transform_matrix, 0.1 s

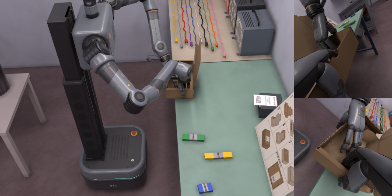R 487 -96 829, 3 -28 -96, 6 96 -27, 22, tips 14 32 122, 26 70 124, 6 70 124, -15 71 121. L 425 38 800, 5 -15 -99, -59 79 -15, 96, tips 17 18 120, 30 -115 117, 6 -121 115, -19 -117 115. Base. Camera 410 -1507 2181, -6 72 -69, 100 2 -7
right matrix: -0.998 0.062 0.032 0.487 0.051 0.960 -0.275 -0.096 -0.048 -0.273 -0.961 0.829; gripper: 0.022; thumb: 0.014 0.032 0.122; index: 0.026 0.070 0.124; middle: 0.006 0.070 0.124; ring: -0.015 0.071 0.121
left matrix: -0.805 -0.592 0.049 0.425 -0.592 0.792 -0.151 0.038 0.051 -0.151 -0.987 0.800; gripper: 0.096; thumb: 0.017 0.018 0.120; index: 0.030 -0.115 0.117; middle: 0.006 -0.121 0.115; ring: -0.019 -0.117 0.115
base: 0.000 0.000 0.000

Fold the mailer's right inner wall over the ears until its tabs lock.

right matrix: -0.998 0.054 0.034 0.488 0.044 0.967 -0.250 -0.097 -0.046 -0.248 -0.968 0.832; gripper: 0.007; thumb: 0.016 0.053 0.114; index: 0.024 0.052 0.119; middle: 0.006 0.058 0.117
left matrix: -0.802 -0.597 0.026 0.425 -0.595 0.792 -0.135 0.041 0.060 -0.124 -0.990 0.794; thumb: 0.017 0.021 0.119; index: 0.030 -0.115 0.118; middle: 0.006 -0.118 0.117; ring: -0.019 -0.114 0.117
